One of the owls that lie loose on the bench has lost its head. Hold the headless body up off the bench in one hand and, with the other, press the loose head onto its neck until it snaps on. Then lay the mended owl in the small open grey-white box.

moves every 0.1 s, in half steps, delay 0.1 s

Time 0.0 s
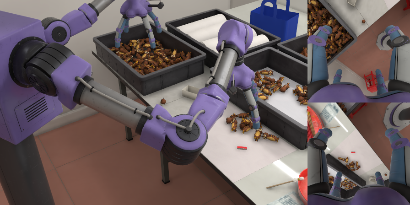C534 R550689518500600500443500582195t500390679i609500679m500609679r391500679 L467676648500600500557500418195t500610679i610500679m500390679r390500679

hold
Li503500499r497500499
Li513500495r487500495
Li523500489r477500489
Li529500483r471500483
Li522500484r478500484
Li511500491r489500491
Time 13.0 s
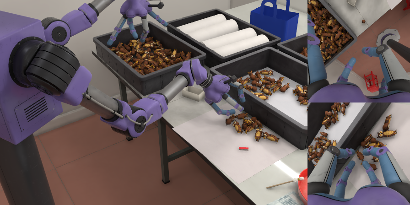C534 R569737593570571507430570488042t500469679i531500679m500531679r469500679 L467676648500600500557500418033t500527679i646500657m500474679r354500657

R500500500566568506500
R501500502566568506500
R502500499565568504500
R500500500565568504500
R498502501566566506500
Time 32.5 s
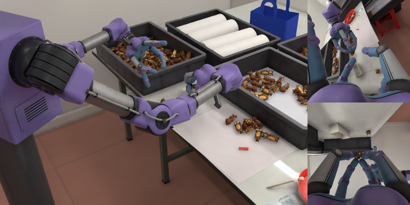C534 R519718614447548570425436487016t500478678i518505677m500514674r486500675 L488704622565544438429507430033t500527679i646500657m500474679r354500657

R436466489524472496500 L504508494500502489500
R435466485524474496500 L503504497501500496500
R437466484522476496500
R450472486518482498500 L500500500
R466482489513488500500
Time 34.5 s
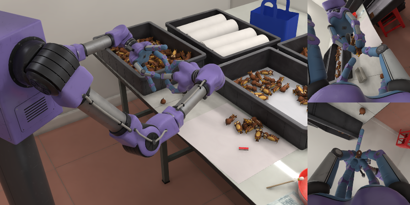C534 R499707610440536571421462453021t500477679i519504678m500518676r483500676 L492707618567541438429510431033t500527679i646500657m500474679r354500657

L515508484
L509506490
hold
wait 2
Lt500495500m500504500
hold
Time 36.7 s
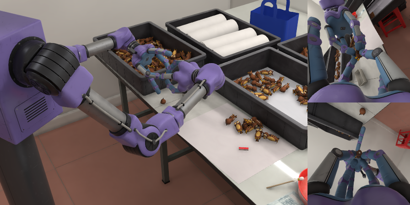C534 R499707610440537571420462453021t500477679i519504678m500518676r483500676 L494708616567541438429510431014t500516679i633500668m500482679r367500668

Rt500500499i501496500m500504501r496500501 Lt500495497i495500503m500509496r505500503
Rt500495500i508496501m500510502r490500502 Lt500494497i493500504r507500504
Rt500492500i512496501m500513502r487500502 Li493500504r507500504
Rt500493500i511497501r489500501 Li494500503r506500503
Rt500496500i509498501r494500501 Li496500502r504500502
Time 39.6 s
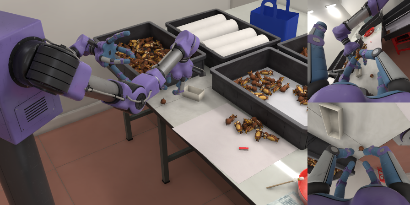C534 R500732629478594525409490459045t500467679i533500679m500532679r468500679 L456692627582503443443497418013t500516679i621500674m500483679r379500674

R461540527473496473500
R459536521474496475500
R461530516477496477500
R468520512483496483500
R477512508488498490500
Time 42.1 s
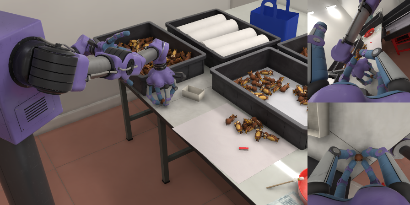C534 R489753635501600502409502459033t500474678i526500678m500527678r474500679 L456692627582503443443497418013t500516679i621500674m500483679r379500674

Rt500504501i496500501m500497501
Rt500505500i496500500m500496500r505500500
Rt500506500i495500500m500495500r505500500
Rt500501500i499500500m500495500r501500500
Rt500503499i497499499m500498499r504500498
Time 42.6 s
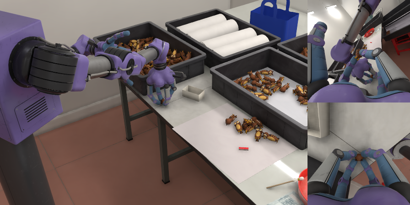C534 R489753635501600502409502459024t500478680i523501680m500522680r479500680 L456692627582503443443497418013t500516679i621500674m500483679r379500674

Rt500506496i493499496m500494496r508500495
Rt500508496i489500495m500491495r511500495
hold
Ri491499496
Rr510499495
hold
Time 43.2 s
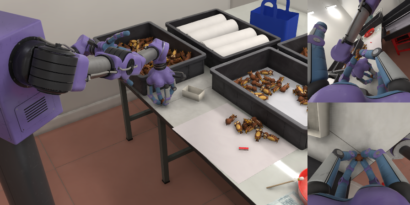C534 R489753635501600502409502459022t500479679i522501679m500522679r480500679 L456692627582503443443497418013t500516679i621500674m500483679r379500674

R500500500
R500482500
R499460498501502502500
R502448493503508508500
R509446488503514514500
R514452486500520519500
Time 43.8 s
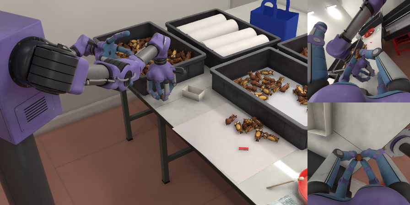C534 R490743634496600504407498465022t500479679i522500679m500522679r480500679 L456692627582503443443497418013t500516679i621500674m500483679r379500674

R515458484502524525500
R515460484503526526500
R517462481502528529500
R517458483502528529500
R519458481502526529500 L503500501502500499500
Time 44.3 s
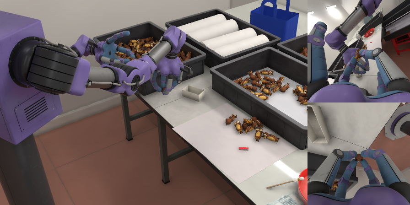C534 R493732630475596510404476488022t500479679i522500679m500522679r480500679 L456692627582503443443497418013t500516679i621500674m500483679r379500674

R519458481502524529500 L511502502504498494500
R519458481503524531500 L522506503506496487500
R517456481503524531500 L535510502507496478500
R518456479503524533500 L546510503511494471500
R518454479503522533500 L549510501513490470500
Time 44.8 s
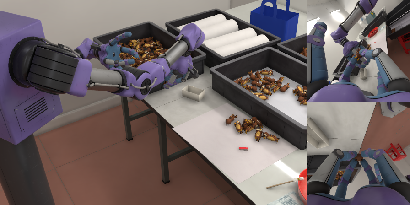C534 R497720625454586521413451508022t500479679i522500679m500522679r480500679 L463694628583494445446511417013t500516679i621500674m500483679r379500674

R520454478503522533500 L548510498513488470500
R520452478503520533500i490500495r510498495 L549508493514488467500m498509495
R519454476504518535500 L548508491514488469500
R519450476504518535500 L545506488513486470500
R521448475504518535500 L540504488513484470500
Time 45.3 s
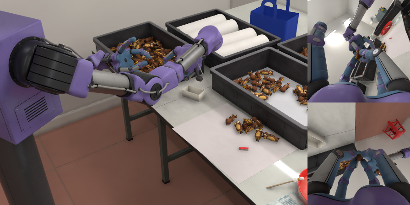C534 R501707619436569533434428520022t500479679i522501679m500521679r480500679 L476695627584475452462536415013t500516679i621500675m499483679r379500674

R521446475505516537500 L537504485513484472500m501509495
R520446474505514537500 L533504484513486476500
R522442473507510536500 L524502485508488482500
R521444475507510536500 L516500490505492490500
R507456485505508532500 L507500495502496495500
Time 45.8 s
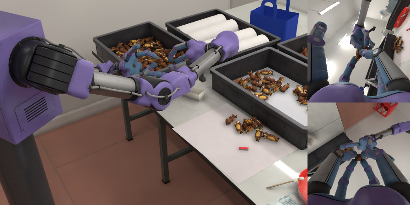C534 R506691613422544545463410524022t500479679i522501679m500521679r480500679 L484695623583463459481550416013t500516679i621500675m499483679r379500674

R492472495504504524500
R479490506505500513500
R475504513
R483506511501500502500
R493502505
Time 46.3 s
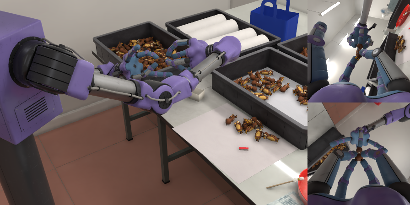C534 R502688614419534547473406522022t500479679i522501679m500521679r480500679 L484695623583462459482551416013t500516679i621500675m499483679r379500674

hold
hold
R494504502498502501500t500509495i487499493m500489494r513499493 Lt500492496i502500499m501512494r499500499
R487506505497504503500t500517491i476499486m500478487r524499486 Lt500485491i503500498m501522486r497500498
R484508508498504505500t500525484i465499476m500467477r535499475 Lt500476485i502500499m501534476r498500499
R486506507498504505500t500526484i465499476m500466477r536499475 Lt500475483i497500501m501536473r502500501
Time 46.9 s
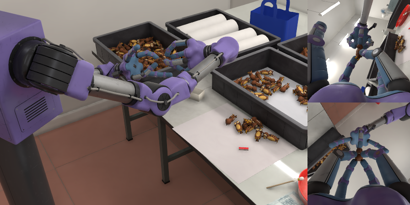C534 R500689615419533548475406524021t500480679i521501678m500521678r480500679 L484695623583462459482551416011t500515679i623500673m500484678r377500673

R491504503t500525484i465499476 Lt500476484i495500503r505500503
R496502501 Li494500503r506500503
hold
Li497500501m499536473r503500501
hold
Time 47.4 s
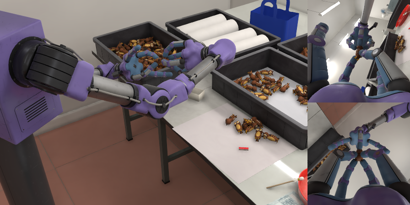C534 R498690616419533549477406525020t500480679i521501678m500520678r481500679 L484695623583462459482551416010t500514678i617500676m501484678r383500676

hold
R496500501507500495500t500525483i464499475m501466476r536500474
R494500502514502491500
R492502503510502492500
R492502503
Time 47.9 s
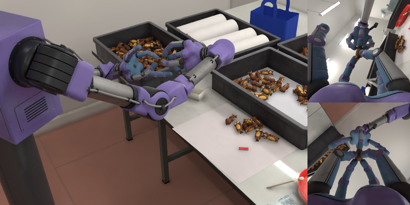C534 R497690616421533552474406520020t500481678i521501678m500521678r481500679 L484695623583462459482551416010t500514678i616500677m500484678r384500677

R491502505
R491504505
R491504505
R489504506
R486504507
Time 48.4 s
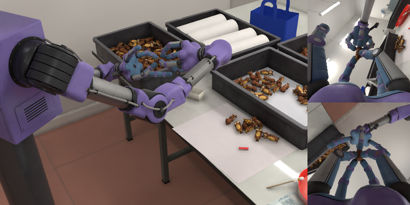C534 R496690617421533552473406519020t500481678i521501678m500521678r481500678 L483695624583462459482551416010t500514678i616500677m500484678r384500677

R484506510
R483508511
R481508511
R479508512
R477508513 Lt500475483
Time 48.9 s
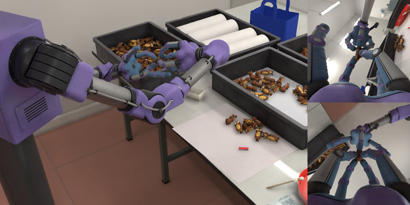C534 R494691619421533552473406519020t500481678i521501678m500520678r481500678 L482696624583462460482550416010t500514678i616500677m500484678r384500677

R475510513
R475510513
R475508513
R477508513
hold
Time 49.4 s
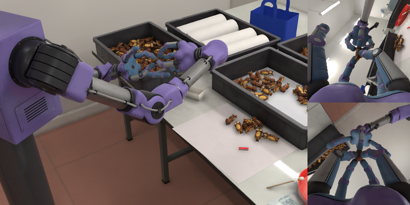C534 R493691619422534552472406519020t500481678i521501678m500520677r481500678 L481697625584462460482550415010t500513677i616500677m500484678r384500677

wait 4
R482506509
R488504507
R492502503
R497500499
R501500497
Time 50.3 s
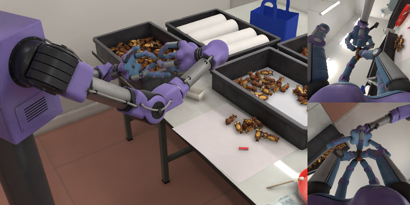C534 R494691619421533552473406519020t500481678i521501678m500520677r481500678 L482696624583462460482550416010t500513677i616500677m500484678r384500677

R504500499
R505500496
R505498496
R505498496
R506500498
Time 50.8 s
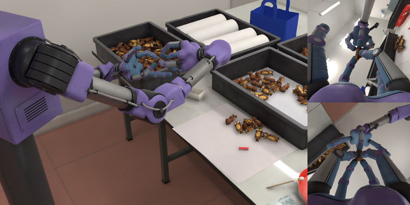C534 R496690617421533552473406519020t500481678i521501678m500520677r481500678 L484695623583462459482550416010t500514678i616500677m500484678r384500677

R503500497
R503500497
hold
hold
R502500499
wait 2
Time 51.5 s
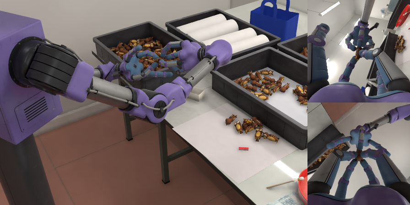C534 R496690617421533552474405519020t500481678i521501678m500520677r481500678 L484695623583462459482551416010t500514678i616500677m500484678r384500677

R500500500t500521487i470499480m500471481r531500479 Lt500487492m500520488
Rt500518490i474499484m500475485r527500483 Lt500499500m500501500
R500502500t500516492i477499487m500478488r524500486 Lt500502500m500498500
Rt500515492i479499488m500481489r521500487 Lt500504499m500496499
Rt500514493i481499490m500482490r520500489 Lt500511499i509500496m500490499r491500496
Rt500513493i482499490m500483491r519500490 Lt500517500i517500491m500485500r481500490
Rt500512493i483499491m500484491r518500490 Lt500513501i517500490m500489501r480500488
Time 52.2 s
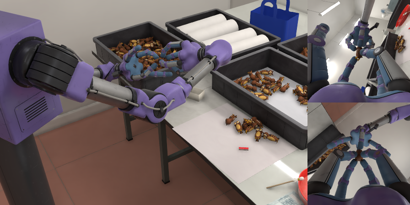C534 R496690617421533552473406519021t500480679i521501678m500521678r480500679 L484695623583462459482551416027t500523678i621500675m500477678r379500674

Rt500512494m500485492 Lt500505501i516500489r484500489
Ri484499492r517500491 Li515500488m500499500r487500489
Rt500511494i485499492m500486492 Lt500496499i509500493m500505499r493500494
Rr516501491 Lt500498500i506500495m500502501r495500496
Rm500486493 Lt500497499i502500499m500504499r499500499
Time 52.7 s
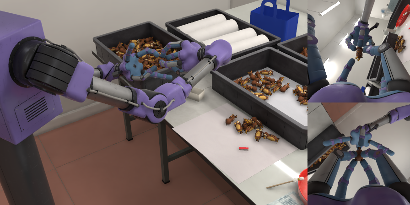C534 R496690617421533552473406519021t500480679i521501679m500521678r480500679 L484695623583462459482551416040t500530678i644500659m500471678r356500659

Lt500501500i502500499m500499500r499500499
Lt500500501m500499500r499500499
Lt500500501m500498501
hold
hold
L486506507t500504500m500496500
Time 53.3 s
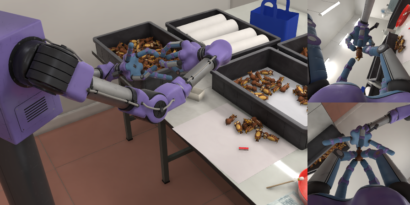C534 R496690617421533552473406519021t500480679i521501679m500521678r480501679 L484695623583462459482551416039t500530679i645500658m500470679r354500657

L469510515
L454510519
R501500502501500497500 L449504516
R504506505502500493500 L443492508
R509512512503500486500 L442478498
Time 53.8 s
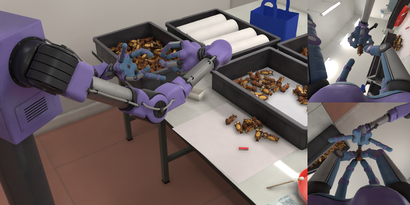C534 R496690617422534552472406519021t500480679i521501679m500521678r480501679 L474696627583463459482551416047t500534679i645500659m500467679r354500657

R515520518506500475500 L438468488
R520526525507500468500 L441464485
R520530527507498466500 L454472489
R520532527506496464500 L470482494
R520530527505496462500 L486490497
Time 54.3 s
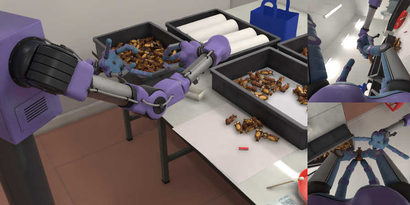C534 R501697623431549553449415512021t500480679i521501679m500521678r480501679 L459689624584463460482551416047t500534679i645500659m500467679r354500657

R520528525505494462500 L495496498
R518528526505492462500
R518526526505492462500
R517526524504492463500
R517526524504490463500
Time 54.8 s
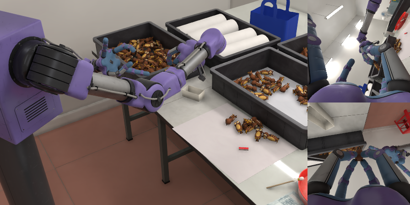C534 R507706630447567552423437503021t500480679i521501679m500521678r480501679 L458688624583462459482551416047t500534679i645500659m500467679r354500657

R517526524504488463500
R516524522502486463500
R514524522500486464500
R514524522500486464500
R516524522500484466500
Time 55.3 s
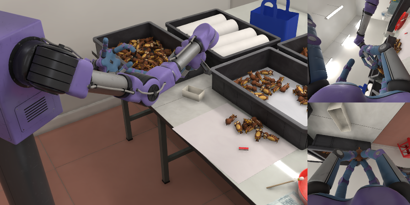C534 R511713636465580548407465490021t500480679i521501679m500521678r480501679 L458688624583462459482551416047t500534679i645500659m500467679r354500657

R516524520500484466500
R514524521500482466500
R512524521500482466500
R514522521498482465500
R513522519496480465500
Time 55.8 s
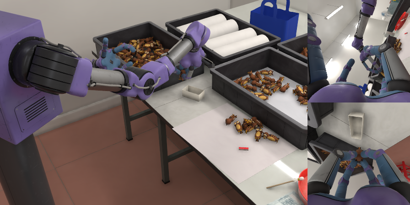C534 R516720641483588544404494473021t500480679i521501679m500521678r480501679 L458688624583462459482551416047t500534679i645500659m500467679r354500657

R514520521497480467500
R513522519497480469500
R511520517497480469500
R510520516496482472500
R507526512498490482500
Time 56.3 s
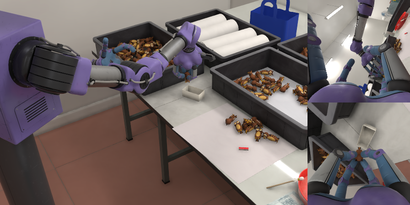C534 R520725646501592540413520455021t500480679i521501679m500521678r480501679 L458688624583462459482551416047t500534679i645500659m500467679r354500657

R504530505500496489500
R503522501501498496500
hold
R500500500
hold
